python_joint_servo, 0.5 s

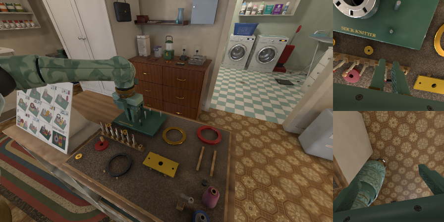R joints 145 76 -109 119 158 -132 93, 402 -363 232, -1 0 -100, 0 -100 0, 110. L joints 129 60 -118 104 130 -97 69, 510 338 120, 1 1 -100, -1 -100 -1, 14. Torso joints 223. Base. Camera 197 36 470, 73 33 -60, 41 -91 0
right.servo_j([2.531, 1.324, -1.899, 2.085, 2.757, -2.296, 1.617])
right.gripper.move(0.110)
left.servo_j([2.253, 1.042, -2.068, 1.810, 2.269, -1.700, 1.208])
left.gripper.move(0.014)
torso.move(0.223)
base.move(0.000, 0.000, 0.000)

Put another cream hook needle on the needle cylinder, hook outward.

right.servo_j([2.534, 1.323, -1.898, 2.086, 2.760, -2.298, 1.620])
left.servo_j([2.301, 1.096, -2.123, 2.073, 2.209, -1.645, 1.386])
